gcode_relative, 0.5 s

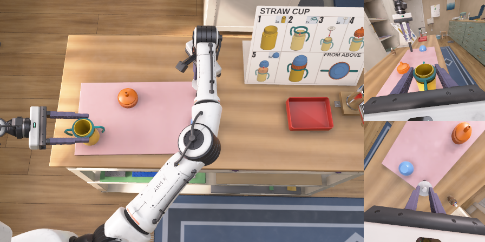R 446 -655 133, 0 0 -100, 99 14 0, 30. L 448 -242 107, -27 -90 -33, -96 29 0, 71. Camera -8 -388 1177, 31 -14 -94, -39 -92 0

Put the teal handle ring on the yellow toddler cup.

T1 G91 G1 X-0.1 Y0.1 Z-3.9
T2 G91 G1 X-0.1 Y-0.2 Z-10.1 A0.0 B0.0 C0.0 S67.4
